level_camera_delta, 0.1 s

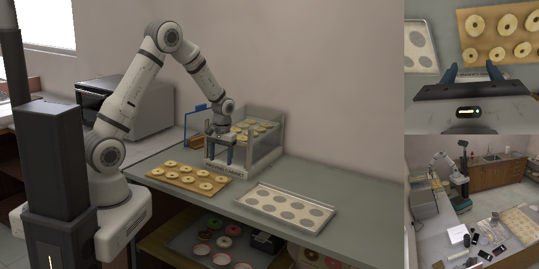R 84 611 1343, -1 100 0, -85 0 53, 67. Base. Camera 719, 1 35 94, 100 -2 0

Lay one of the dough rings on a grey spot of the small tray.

R508532500500502500500 B500500500
